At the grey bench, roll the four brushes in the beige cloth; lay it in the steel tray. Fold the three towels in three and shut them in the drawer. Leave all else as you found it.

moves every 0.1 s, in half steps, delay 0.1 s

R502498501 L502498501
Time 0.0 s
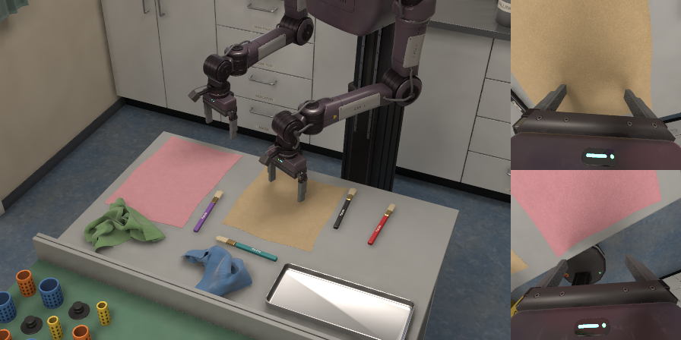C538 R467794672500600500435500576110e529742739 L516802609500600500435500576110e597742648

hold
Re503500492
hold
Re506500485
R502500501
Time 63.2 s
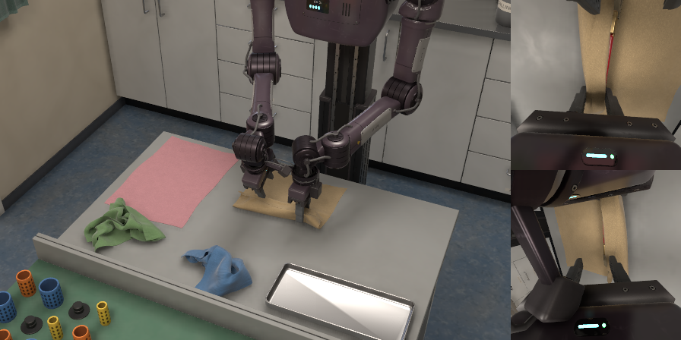C538 R501792600518590539462543418049e501737667 L526805583500600500543500591033e595740635

hold
hold
L501500502489500504500
L503498501478500510500
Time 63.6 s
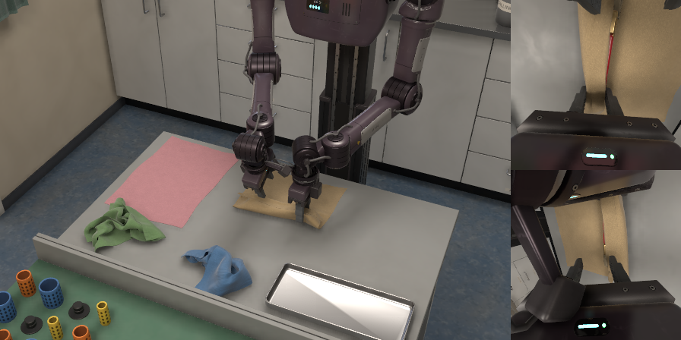C538 R501792600518590539462543418049e501737667 L525805583499600499542501591033e595740635

L504496503473500513500
L502494504473500513500
L502494504473500513500
L500494504475500512500
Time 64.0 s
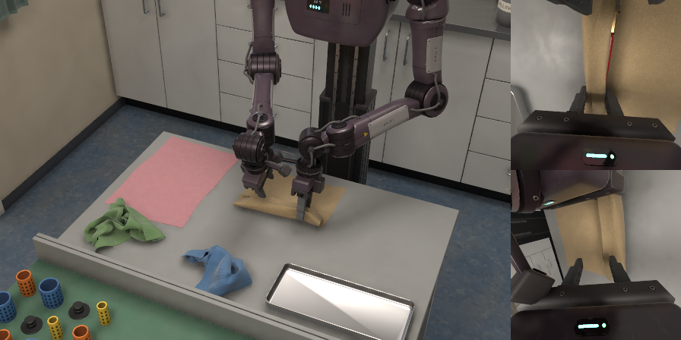C538 R501792600518590539462543418049e501737667 L526804584491597479541523588033e610739629

L500494504475500512500
L500492504475500512500
L500492504475502512500
L499494507473500513500
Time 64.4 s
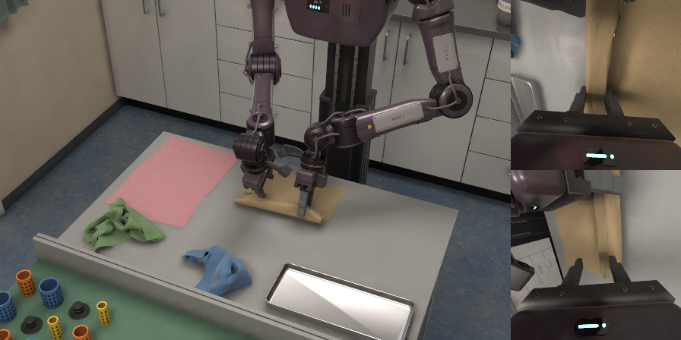C538 R501792600518590539462543418049e501737667 L526803584482591461538542582033e622732616

L501494506473500513500
L501494506475500512500
L501494506475498514500
L501494506475498512500
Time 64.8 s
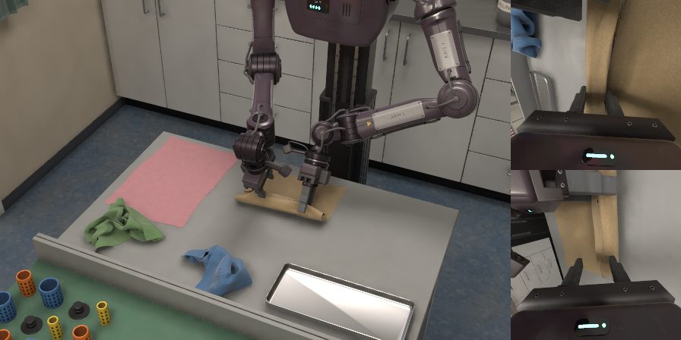C538 R501792599518590539462543418049e501737667 L526802585474579445534561572033e622723602

L501494506475500512500
L502496508473500513500
L503496505473498513500
L503494505473498513500e439516513
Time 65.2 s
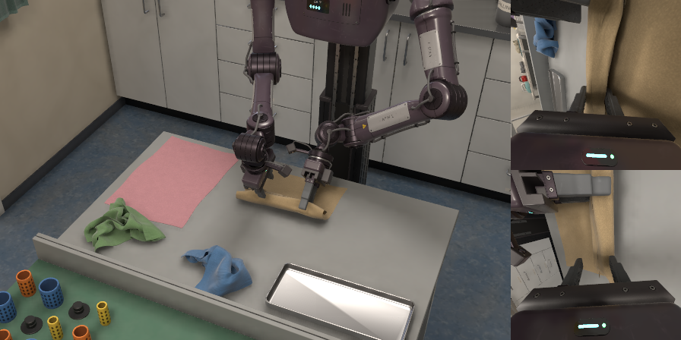C538 R501792600518590539462543418049e501737667 L527801585467564431528577558033e610719594

L501494506475498512500e454532532
L504494507475498512500e468536541
L503496505484498509500
hold
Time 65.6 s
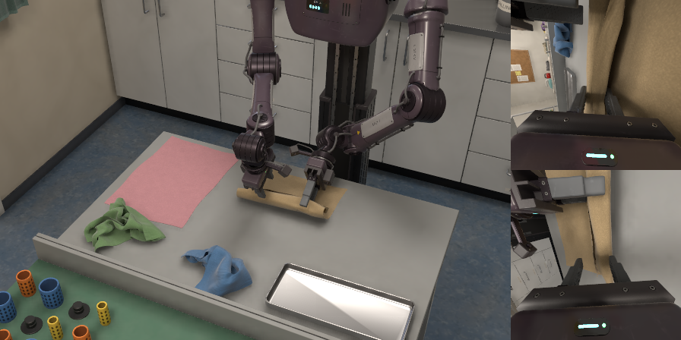C538 R501792600518590539462543418049e501737668 L527800586463548421521588543033e599724599

hold
hold
L501498502
hold
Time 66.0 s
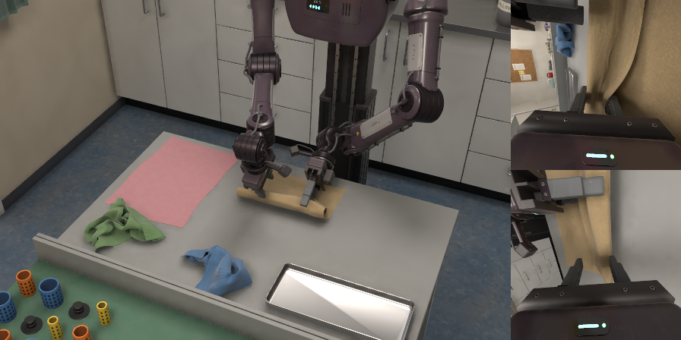C538 R501792599518590539462544418049e501737667 L527800586463547420520588543033e598725600

hold
hold
hold
hold
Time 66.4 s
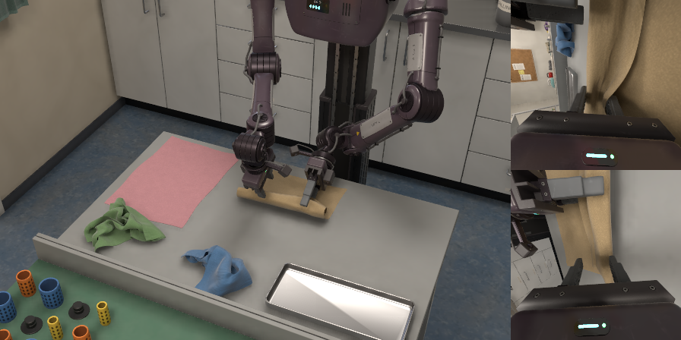C538 R501792600518590539462543418049e501737667 L527800586463547420520588543033e598725600

hold
hold
hold
hold
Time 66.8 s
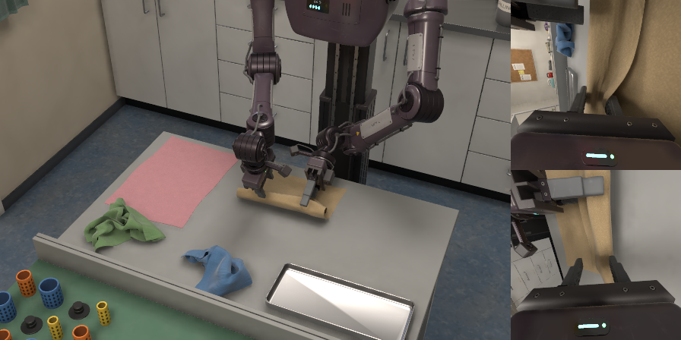C538 R501792600518590539462543418049e501737667 L527800586463547420520588543033e598725600

hold
hold
hold
hold
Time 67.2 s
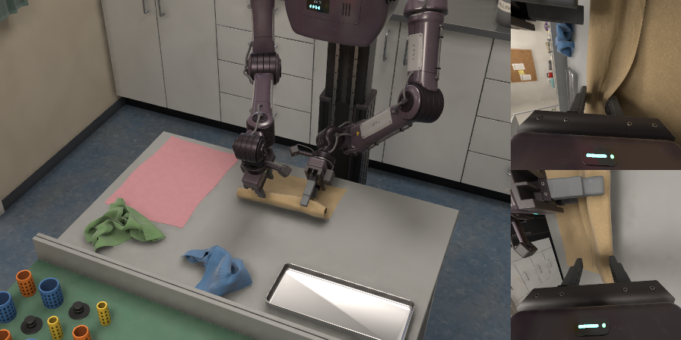C538 R501792600518590539462543418049e501737667 L527800586463547420520588543033e598725600

hold
hold
hold
hold
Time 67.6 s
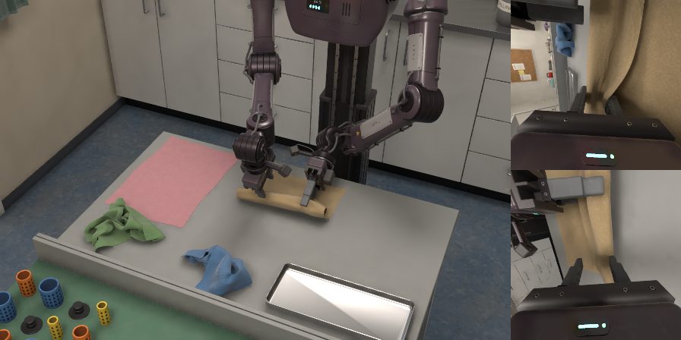C538 R501792600518590539462543418049e501737667 L527800586463547420520588543033e598725600

hold
L499498503498500501506
hold
hold
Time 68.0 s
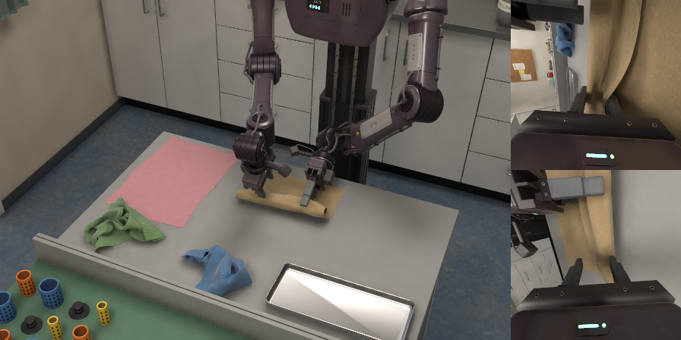C538 R501792600518590539462543418049e501737667 L527800586463547420520588543033e598725601

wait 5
R500514500495500503506
R498528496491500505500
R499532498493502504500
R501530502495502503503
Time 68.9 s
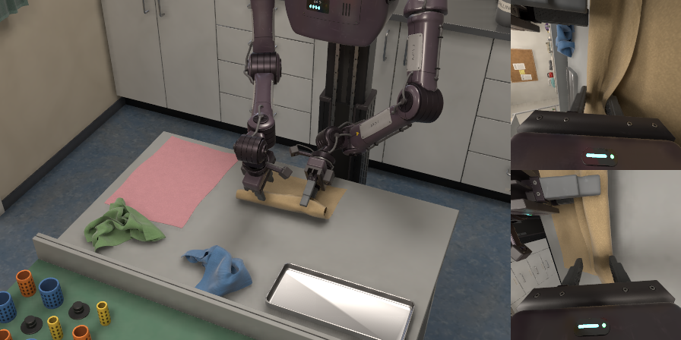C538 R501795599517592537461540417049e502737668 L527800586463547420520588543033e598725601

R504528507496500502500
R504524511498500501492
R503516510
R504510507500500500492
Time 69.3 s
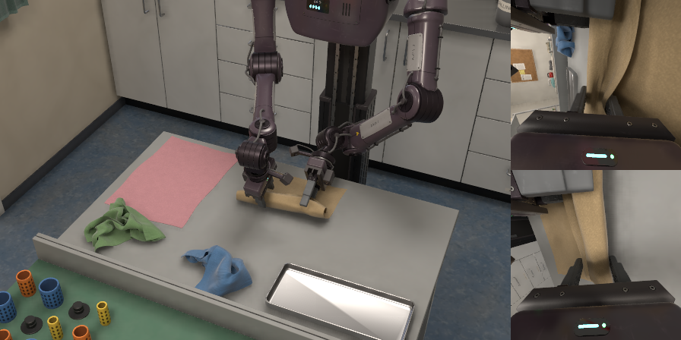C538 R501801600516593534460538416047e503738670 L527800586463547420520588542033e598725601

R503506505
R500504504500500500497
R500502504
hold
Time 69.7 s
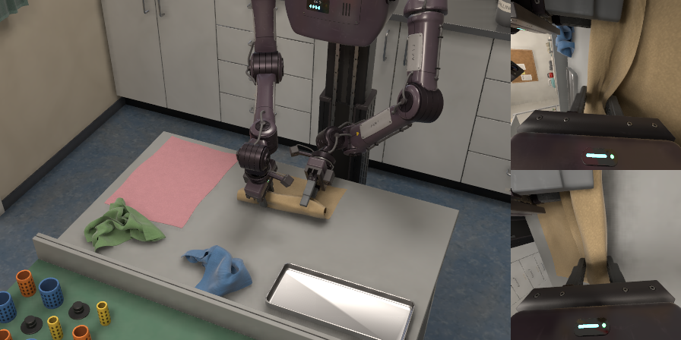C538 R502803600516593534460538416038e503738670 L527800586463547420520588542033e598725601

hold
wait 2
R501500502497500499496
hold
R501498502500500500500
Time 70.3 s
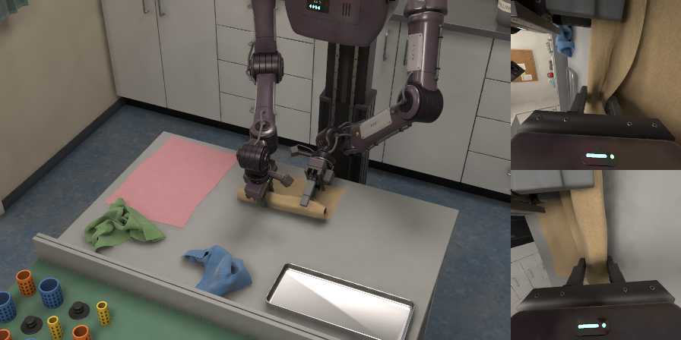C538 R502803601516593534460537416038e503738671 L527800586463547420520588542032e598725601

hold
hold
R501500502500500500496
hold
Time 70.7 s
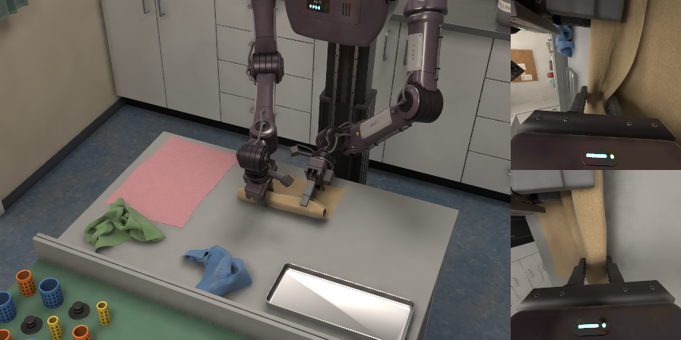C538 R502803601516593534461538416035e503738670 L527800586463547420520588542032e598725601

hold
hold
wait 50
L499498503501500502510
L499496503501500502507
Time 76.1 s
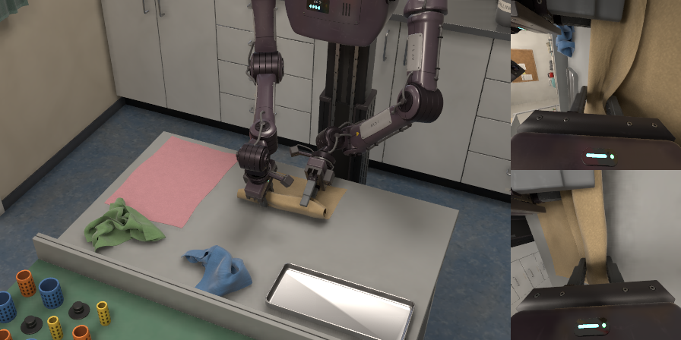C538 R502803601516592535461538416035e503738670 L527800586463547420520588542032e598725601

L501494502500500500513e512502500
L500492500e515504503
L500492500e515502503
R499500503498500501496
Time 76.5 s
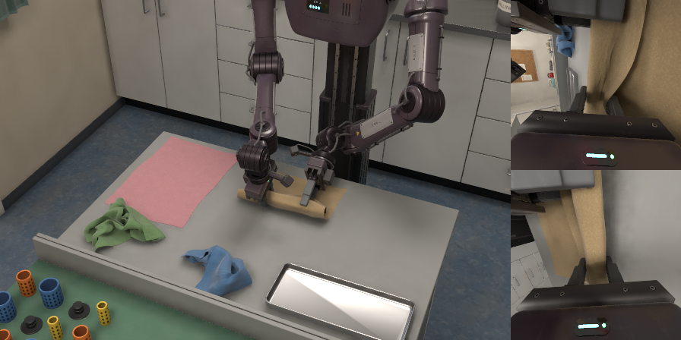C538 R502803601516592535461538416033e503738670 L527800586463547420520588542039e600726601

L501498502
hold
hold
hold
